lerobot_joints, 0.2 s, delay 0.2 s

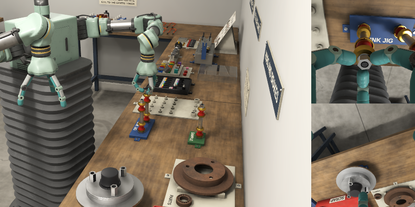R joints 109 70 -83 116 -126 139 119, 383 -369 284, 0 0 -100, 55 84 0, 142, tips 0 -82 147, 71 41 147, -71 41 147. L joints 97 32 -96 104 -118 105 -1, 487 133 155, 0 0 -100, 77 -63 0, 23, tips 0 19 133, 17 -10 132, -16 -10 133. Torso joints 405. Base. Camera 1246 -1190 776, -43 81 -40, 87 49 3
{"right_j1.pos": 108.7, "right_j2.pos": 69.5, "right_j3.pos": -83.0, "right_j4.pos": 116.1, "right_j5.pos": -126.4, "right_j6.pos": 139.2, "right_j7.pos": 119.4, "right_grip.pos": 100, "right_thumb_x.pos": 0.0, "right_thumb_y.pos": -81.8, "right_thumb_z.pos": 146.7, "right_index_x.pos": 70.7, "right_index_y.pos": 40.8, "right_index_z.pos": 146.7, "right_middle_x.pos": -70.7, "right_middle_y.pos": 40.8, "right_middle_z.pos": 146.7, "left_j1.pos": 96.7, "left_j2.pos": 32.3, "left_j3.pos": -95.6, "left_j4.pos": 103.6, "left_j5.pos": -118.1, "left_j6.pos": 104.7, "left_j7.pos": -1.3, "left_grip.pos": 16, "left_thumb_x.pos": 0.0, "left_thumb_y.pos": 19.5, "left_thumb_z.pos": 132.5, "left_index_x.pos": 16.6, "left_index_y.pos": -10.0, "left_index_z.pos": 132.3, "left_middle_x.pos": -16.3, "left_middle_y.pos": -9.7, "left_middle_z.pos": 133.0, "t1.pos": 404.6, "forward.pos": 0.0, "left.pos": 0.0, "turn_left.pos": 0.0}

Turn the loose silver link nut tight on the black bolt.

{"right_j1.pos": 108.7, "right_j2.pos": 69.5, "right_j3.pos": -83.0, "right_j4.pos": 116.1, "right_j5.pos": -126.4, "right_j6.pos": 139.2, "right_j7.pos": 119.4, "right_grip.pos": 100, "right_thumb_x.pos": 0.0, "right_thumb_y.pos": -81.8, "right_thumb_z.pos": 146.7, "right_index_x.pos": 70.7, "right_index_y.pos": 40.8, "right_index_z.pos": 146.8, "right_middle_x.pos": -70.7, "right_middle_y.pos": 40.8, "right_middle_z.pos": 146.8, "left_j1.pos": 91.5, "left_j2.pos": 32.1, "left_j3.pos": -88.1, "left_j4.pos": 103.3, "left_j5.pos": -125.3, "left_j6.pos": 112.7, "left_j7.pos": 56.8, "left_grip.pos": 16, "left_thumb_x.pos": 0.0, "left_thumb_y.pos": 19.4, "left_thumb_z.pos": 132.4, "left_index_x.pos": 16.7, "left_index_y.pos": -9.7, "left_index_z.pos": 132.7, "left_middle_x.pos": -16.7, "left_middle_y.pos": -9.8, "left_middle_z.pos": 133.0, "t1.pos": 404.6, "forward.pos": 0.0, "left.pos": 0.0, "turn_left.pos": 0.0}
